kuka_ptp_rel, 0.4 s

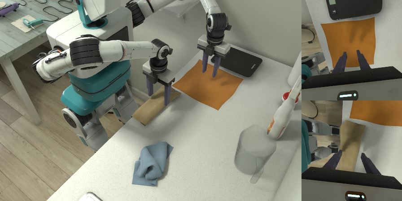R joints 127 1 -116 100 -53 64 -8, 353 44 964, -1 0 -100, 100 -1 -1, 78. L joints 126 53 -122 103 -70 84 -45, 451 293 992, 0 0 -100, 100 4 0, 41. Torso joints 339. Base. Camera 864 -595 1837, -44 51 -74, 77 64 -3

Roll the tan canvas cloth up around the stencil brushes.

R: PTP_REL {A1 -0.78, A2 -0.54, A3 -1.03, A4 0.41, A5 -0.91, A6 -1.44, A7 1.34}
R: GRIP(75.0)
